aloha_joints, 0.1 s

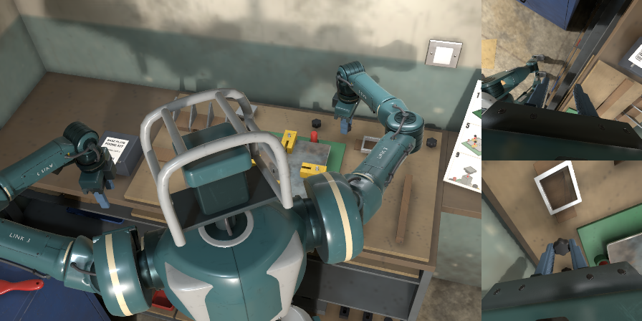R joints 79 52 -89 59 -91 79 137, 549 -442 64, 0 1 -100, -77 64 0, 29. L joints 129 63 -123 123 -74 84 129, 366 265 222, 0 0 -100, 96 -27 0, 48. Torso joints 491. Base. Camera -535 24 1280, 65 -8 -76, -22 -97 -9
[2.260, 1.101, -2.142, 2.153, -1.288, 1.461, 2.244, 0.44, 1.380, 0.904, -1.562, 1.029, -1.594, 1.386, 2.389, 0.26, 0.491, 0.000, 0.000, 0.000]

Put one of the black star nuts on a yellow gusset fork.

[2.259, 1.100, -2.143, 2.153, -1.289, 1.460, 2.244, 0.44, 1.414, 0.914, -1.559, 1.078, -1.596, 1.426, 2.123, 0.00, 0.492, 0.000, 0.000, 0.000]
